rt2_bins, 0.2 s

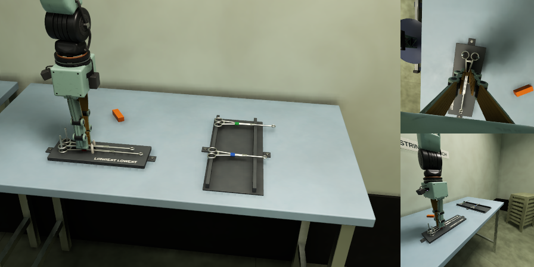R 651 -81 49, 0 0 -100, 100 2 0, 15. Camera -389 -515 746, 85 8 -53, 11 -99 3

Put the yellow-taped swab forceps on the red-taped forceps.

0 128 128 123 128 128 128 255
